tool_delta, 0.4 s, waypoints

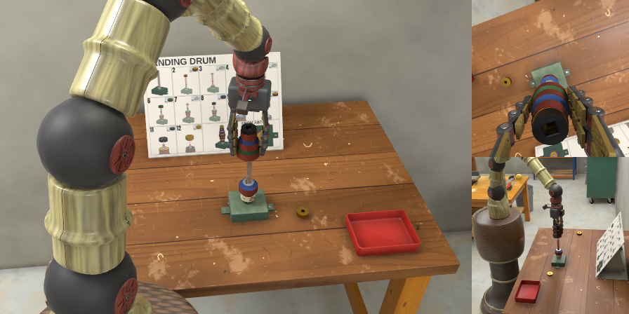R 37 755 951, 0 100 0, -99 0 17, 56. Camera 1783, 1 64 77, 100 -1 0

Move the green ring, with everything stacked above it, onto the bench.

R557538493499500498491
